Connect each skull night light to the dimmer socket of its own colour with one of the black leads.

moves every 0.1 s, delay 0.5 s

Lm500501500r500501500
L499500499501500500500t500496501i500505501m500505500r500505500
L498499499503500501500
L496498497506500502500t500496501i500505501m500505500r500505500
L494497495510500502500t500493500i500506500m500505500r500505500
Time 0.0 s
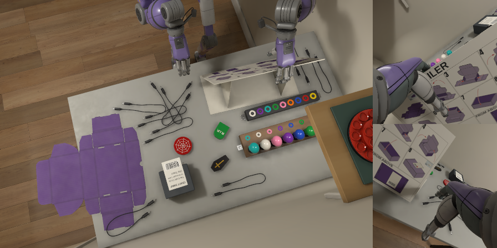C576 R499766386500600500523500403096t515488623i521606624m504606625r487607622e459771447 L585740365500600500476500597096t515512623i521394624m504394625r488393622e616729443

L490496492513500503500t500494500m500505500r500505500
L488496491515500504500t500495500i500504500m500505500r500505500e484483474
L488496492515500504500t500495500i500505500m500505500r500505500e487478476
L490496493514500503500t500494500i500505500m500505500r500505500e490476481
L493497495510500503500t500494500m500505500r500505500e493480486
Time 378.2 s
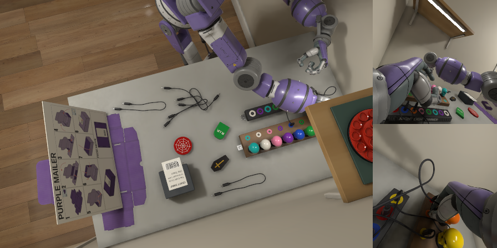C576 R652782331508600495598493518000t516536624i518555626m507545562r490543556e557730354 L615749367421531447459538583010t517471606i517434607m506457574r490460566e603753472

R500499500500500500500t500499500i500501500
Ri499501500
Rt500498500i500501500
R500499500t500498500i500502500
Rt500494500i499507499m500499502r500499501
R500495500t500493500i499509499m500499506r500498505
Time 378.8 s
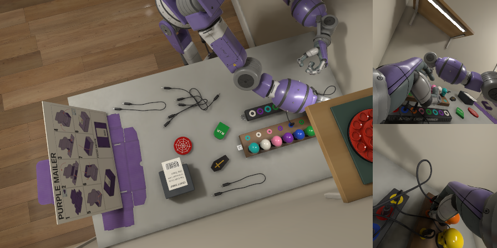C576 R652782331508600495598493518000t516535624i518557626m507545562r490543556e557730354 L615749367421531447459538583010t517471606i517434607m506457574r490460566e603754472

R500490500t500495500i498507499m500498507r500499505
R500481499500501500500i498503500m500499507r500499505
R500473496m500500506r500499505
R502468489502502500500t499500500m500500502r500499504
R504467482503504500500m500500502r500499503
R504472478502505500500m499501502
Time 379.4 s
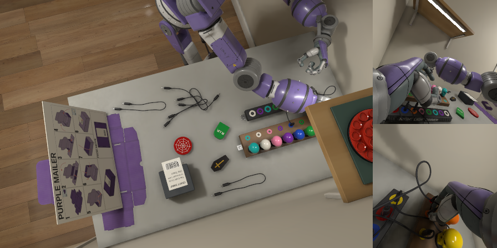C576 R652781331508600495598493518011t516528624i517565625m507544566r490542559e557730353 L615749367421531447459538583010t517471606i517434607m506457574r490460566e603753472

R503479479502504500500
R502486485501503500500r500500501
R502490491501502500500
R501496497
hold
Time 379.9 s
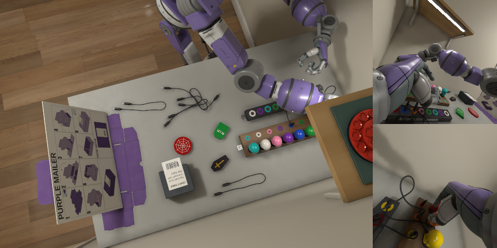C576 R653766326508600497599492513012t515527624i515566625m507543572r490540565e559723349 L615749367421531447459538583010t517471606i517434607m506457574r490460566e603753472

hold
hold
hold
hold
hold
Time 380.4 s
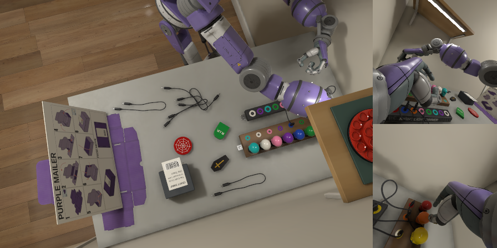C576 R654760320508600499599492509013t515527624i515566625m506544574r490540566e561718348 L615749367421531447459538583010t517471606i517434607m506457574r490460566e603753472

R500501500
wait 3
Rt505502501i500504501m500500501
Rt527514498i499525500m500502517r500499506
Rt546533486i504552491m498527545r499506531
Rt546550469i508561479m496578545r495546553
Rt522557457i510548475m499606509r494598529
Rt495548461i508526481r494592504
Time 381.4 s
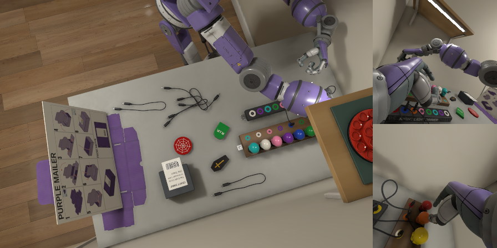C576 R654760320508600499599492509013t516528624i515567626m506544574r490540566e561718348 L615749367421531447459538583010t517471606i517434607m506457574r490460566e603753472

Rt492527477i505511490m502537478
Rt496509490i502497503m501506494
Rt502493507i499455519m500476516r500493505
Rt497482518i495412502m500420517r503446517
Rt486473524i495413464m501394478r506405490
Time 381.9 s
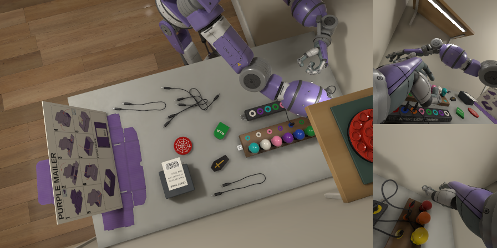C576 R654760320508600499599492509034t567591583i524637603m504644611r484624614e561718348 L615749367421531447459538583010t517471606i517434607m506457574r490460566e603753472

Rt473473519i496448448m501419442r506413450
Rt479482510m501467444r504453442
Rt487490504r501491465
Rt495496501i500500494m500501493
Rt498497500r500501495
